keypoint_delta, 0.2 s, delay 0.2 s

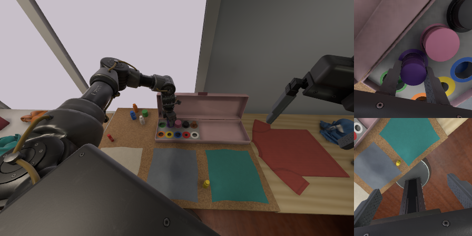R 255 183 143, 0 100 0, 87 0 -50, 110. L -50 609 526, 0 100 0, 48 0 -88, 37. Base. Head 30 47. Camera 1463, 0 73 68, 100 0 0

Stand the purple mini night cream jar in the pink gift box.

L500510500497500506503500494 B500500500 E500501
